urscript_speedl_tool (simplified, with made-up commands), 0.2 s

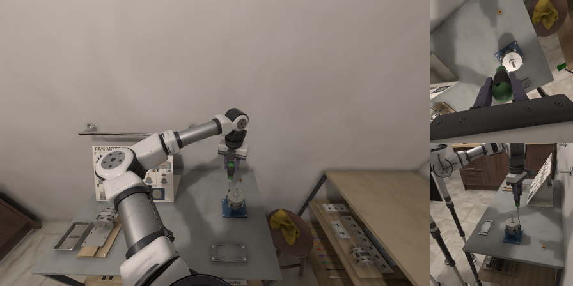R 71 443 439, -1 100 -1, 94 0 -34, 33. Base. Camera 712, 0 58 81, 100 0 0

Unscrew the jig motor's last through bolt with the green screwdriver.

speedl(in_tool([0.001, -0.001, 0.001, 0.02, 0.02, -2.22]), a=5)
rq_move(200)
set_base([0.000, 0.000, 0.00])
